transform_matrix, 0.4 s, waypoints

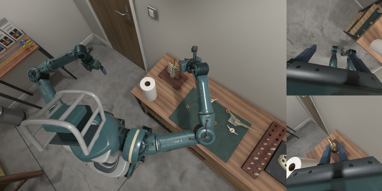R 580 -335 308, 62 42 -66, 56 -83 0, 23. L 418 214 252, 0 0 -100, 0 -100 0, 110. Base. Camera 63 -352 1032, 31 24 -92, 30 -94 -14
right matrix: 0.551 0.558 0.620 0.580 0.367 -0.829 0.421 -0.335 0.749 -0.005 -0.662 0.308; gripper: 0.023
left matrix: 1.000 0.000 0.001 0.418 0.000 -1.000 0.000 0.214 0.001 0.000 -1.000 0.252; gripper: 0.110
base: 0.000 0.000 0.000

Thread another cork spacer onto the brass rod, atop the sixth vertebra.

right matrix: 0.535 0.582 0.613 0.642 0.378 -0.813 0.442 -0.282 0.756 -0.005 -0.655 0.318; gripper: 0.017
left matrix: 1.000 0.000 0.000 0.418 0.000 -1.000 0.000 0.214 0.000 0.000 -1.000 0.252
